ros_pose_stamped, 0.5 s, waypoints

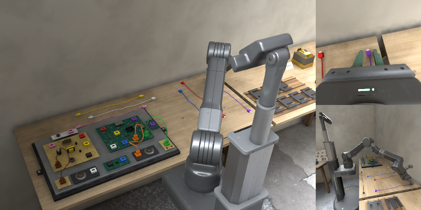R 708 -506 32, 66 -9 -75, -13 -99 0, 30. Base. Camera -741 671 1206, 69 -39 -61, -48 -88 2
pose: {position: {x: 0.7084, y: -0.5060, z: 0.0318}, orientation: {x: 0.933, y: -0.060, z: 0.355, w: 0.023}}
gripper: {position: 0.0300}
base: {forward: 0.0000, left: 0.0000, turn_left: 0.000}

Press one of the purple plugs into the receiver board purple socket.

pose: {position: {x: 0.7085, y: -0.5055, z: 0.0178}, orientation: {x: 0.932, y: -0.060, z: 0.356, w: 0.023}}
base: {forward: -0.0001, left: -0.0007, turn_left: 0.000}
